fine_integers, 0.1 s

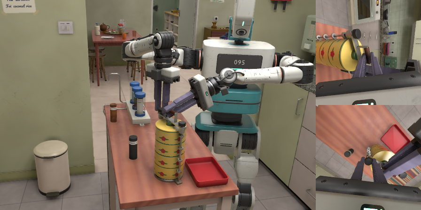R 474 -330 254, 0 0 -100, 63 78 0, 26. L 527 -298 265, 41 -81 -43, 24 -35 90, 15. Base. Camera 1557 -257 682, -93 -7 -36, -9 100 3
47397,-33000,25356,10416,29598,-5,2553,52656,-29813,26480,19509,5230,2583,1504,0,0,0

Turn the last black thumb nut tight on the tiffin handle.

47342,-32912,25371,16733,26636,45,1959,52643,-29841,26510,19630,5132,2785,992,-1,2,3
